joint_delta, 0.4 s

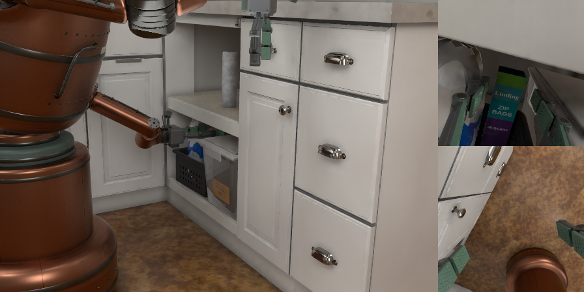R joints 94 25 -47 86 75 -113 73, 711 24 621, 0 0 -100, 0 -100 0, 138. L joints -16 15 13 91 74 36 -43, 374 679 258, 71 71 -4, 71 -71 -1, 73. Torso joints 130. Camera 956 -1306 772, -25 93 -27, 97 26 1

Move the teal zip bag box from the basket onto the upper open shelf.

R500500500500500500500500 L583531516405503509519500
